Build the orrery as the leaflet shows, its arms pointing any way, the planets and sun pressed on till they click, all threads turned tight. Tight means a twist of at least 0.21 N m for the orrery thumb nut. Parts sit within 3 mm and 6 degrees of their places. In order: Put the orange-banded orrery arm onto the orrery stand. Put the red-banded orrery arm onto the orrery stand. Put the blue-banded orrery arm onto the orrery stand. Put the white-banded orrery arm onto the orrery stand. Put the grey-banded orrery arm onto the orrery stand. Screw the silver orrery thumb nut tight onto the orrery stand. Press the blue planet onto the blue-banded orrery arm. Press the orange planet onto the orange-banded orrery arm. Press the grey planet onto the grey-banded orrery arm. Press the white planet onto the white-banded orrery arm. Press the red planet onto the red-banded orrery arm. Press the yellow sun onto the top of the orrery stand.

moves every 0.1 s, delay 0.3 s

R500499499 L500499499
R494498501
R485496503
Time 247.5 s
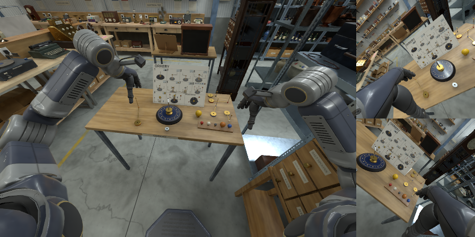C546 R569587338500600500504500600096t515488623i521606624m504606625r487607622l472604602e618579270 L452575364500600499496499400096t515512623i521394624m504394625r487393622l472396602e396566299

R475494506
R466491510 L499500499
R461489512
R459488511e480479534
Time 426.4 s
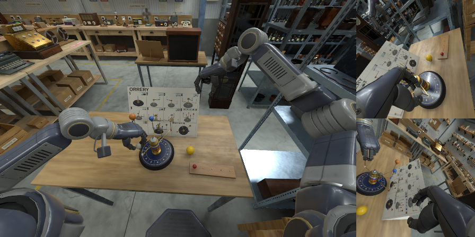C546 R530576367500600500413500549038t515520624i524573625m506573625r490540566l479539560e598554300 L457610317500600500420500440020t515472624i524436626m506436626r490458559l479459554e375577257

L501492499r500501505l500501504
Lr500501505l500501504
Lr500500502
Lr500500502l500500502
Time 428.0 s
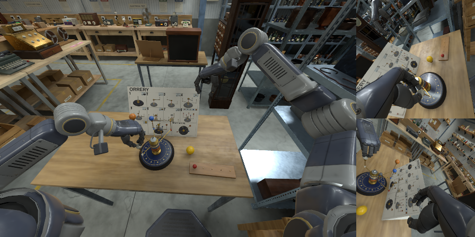C546 R530576367500600500413500549038t515520624i524573625m506573625r490540566l479539560e598554300 L457606317500600499420500440004t515465624i524445626m506446625r490460566l478461559e375575258

L500506500t500498499i500502499m500501499
L500508499t501492497i499504498m500503498r500500499l501500499e500501499
L500510498500500500500t501485494i498507497m500505498r500500497l501500497
L500510498t502479491i497511496m499509497
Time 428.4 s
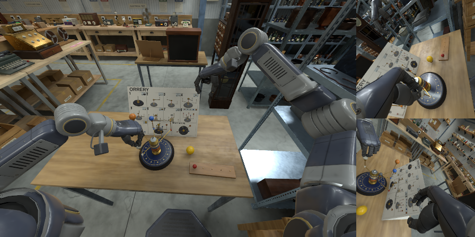C546 R530576367500600500413500549038t515520624i524573625m506573625r490540566l479539560e598554300 L457606317500600500420500440000t515460625i524449626m506451625r490460566l478461559e375575258

L499511498t501484495i497509497m499506499r500500497
Lt501491497i498507497m500502500r500500497l500500498
Lt501495498i498505498m502500500
hold
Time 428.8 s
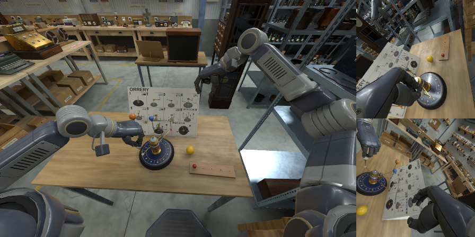C546 R530576367500600500413500549038t515520624i524573625m506573625r490540566l479539560e598554301 L457607318500600501420501440000t515458624i524450626m505454623r490460563l479461557e375575258

L499511500
hold
L498512499r499499501
hold
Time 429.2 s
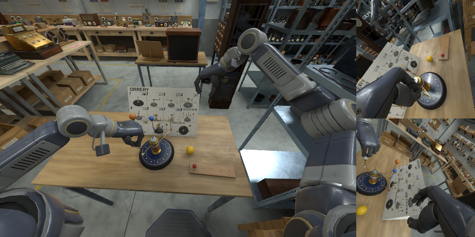C546 R530576367500600500413500549038t515520624i524573625m506573625r490540566l479539560e597554301 L457607318500600501420501440000t515460624i524452625m506455622r491460561l479461555e375575258

L498513499
hold
hold
L498507499t500494499i500501500m500497502l500500501
L498501499t500503500i501491502m501487503r500500502l500500502
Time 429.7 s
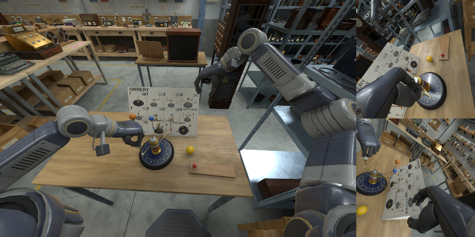C546 R530576367500600500413500549038t515520624i524573625m506573625r490540566l479539560e597554301 L457608318501600501420501440000t515460624i524452625m506456622r490459562l479461555e375576259

L498494499t500514501i501484502m502479503l500500504
L502488499t499518501i500481500m501476503r500500502
L520486497i500483498m500483501r500500502
L538491496501501500500i499490498m499492500r500500502e508483540
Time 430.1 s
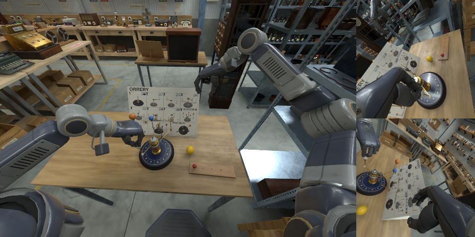C546 R530576367500600500413500549038t515520624i524573625m506573625r490540566l479539560e597554300 L457607318500600500420500440000t516461624i524449626m506450623r490459563l478461557e375575258

L548503496m499498500e513486548
L551516495500501500500r500501501
L550523494
L548525493500501499500
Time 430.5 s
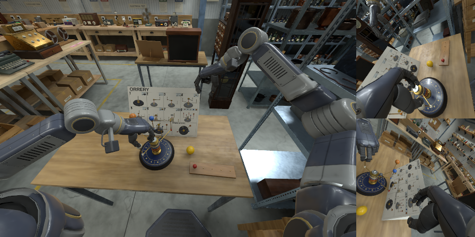C546 R530576367500600500413500549038t515520624i524573625m506573625r490540566l479539560e598554300 L465603317500600500420500440032t515477625i524430625m507429625r490459565l478461559e377570267

L547526492
L546528492501501499500e539515539
L545530493
L543531494
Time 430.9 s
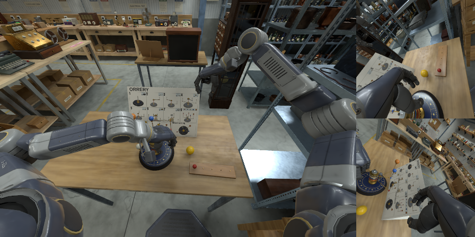C546 R530576367500600500413500549038t515520624i524573625m506573625r490540566l479539560e598554299 L489613314500600499419500442033t515478625i523429625m506429625r490460566l478461559e388571289

L541532493500501500500
L538532493
L530528495e530518508
L519523496e519512503
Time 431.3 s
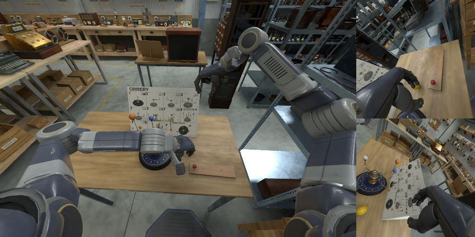C546 R530576367500600500413500549038t515520624i524573625m506573625r490540566l479539560e598554300 L509627312500600500418500442033t515478625i523429625m506429625r490460566l478461559e406579304

L508513497e508507500
Le501504499
hold
L499499500
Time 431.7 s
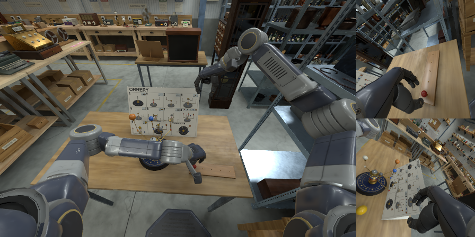C546 R530577367500600500413500549038t515520624i524573625m506573625r490540566l479539560e597554299 L520639310499600500418499443033t515478625i523429625m506429625r490460566l478461559e420588309

L500501500
L499510500
L498519500500501500500
L498520500
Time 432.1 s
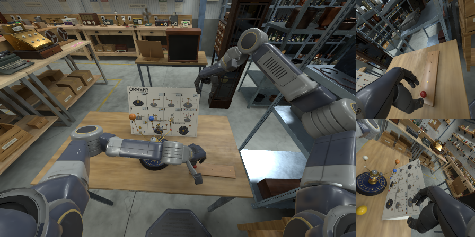C546 R530576367500600500413500549038t515520624i524573625m506573625r490540566l479539560e598554299 L520639310500600500418500443033t515478625i523429625m506429625r490460566l478461559e421589309

L499516499
L500508498
L500502499
hold
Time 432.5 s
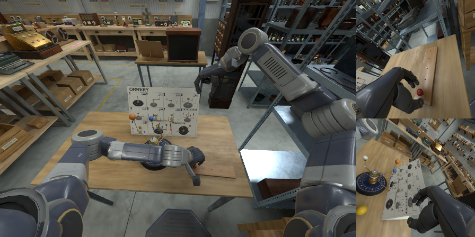C546 R530576367500600500413500549038t515520624i524573625m506573625r490540566l479539560e598554299 L520646310500600500417500444033t515478625i523429625m506429625r490460566l478461559e420592307

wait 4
L498499499
hold
L499500499
hold
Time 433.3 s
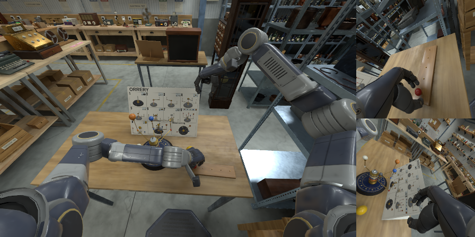C546 R530576367500600500413500549038t515520624i524573625m506573625r490540566l479539560e598554299 L520648310500600500417500444033t515478625i523429625m506429625r490460566l478461559e420593306

hold
Lt500493500i500503501m500505500
hold
Lt500494500i500504500m500505500
Lt500494500i500506500m500505500
Lt500495500i500506500m500505500
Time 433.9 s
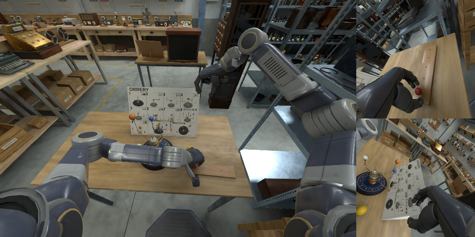C546 R530576367500600500413500549038t515520624i524573625m506573625r490540566l479539560e598554299 L520648310500600500417500444029t515475625i523430626m506431626r490460566l478461559e419593306

Lt500495500i500506500m500505500
Li500506500m500506500
Lt500496499i500502499m500501499
Lt501492497i500503498m500502498r500499498l501500498
